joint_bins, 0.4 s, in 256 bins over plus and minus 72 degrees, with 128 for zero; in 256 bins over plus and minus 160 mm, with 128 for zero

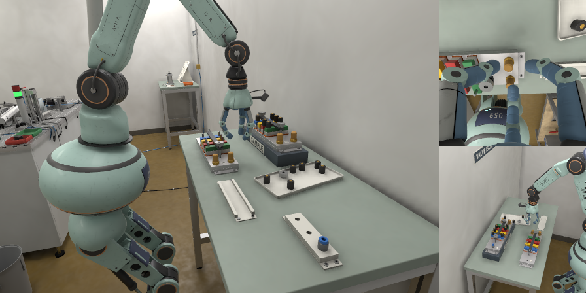R joints 16 14 120 4 38 104, 375 -108 125, 0 0 -100, -54 -84 0, 40, tips 0 -28 147, 24 14 147, -24 14 147. Torso joints 267. Base. Camera 125 -886 390, 22 91 -35, 97 -25 -4

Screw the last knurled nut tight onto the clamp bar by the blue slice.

136 143 107 129 135 42 72 128 128 128 128 128 128 128 128 128 128 128 128 128
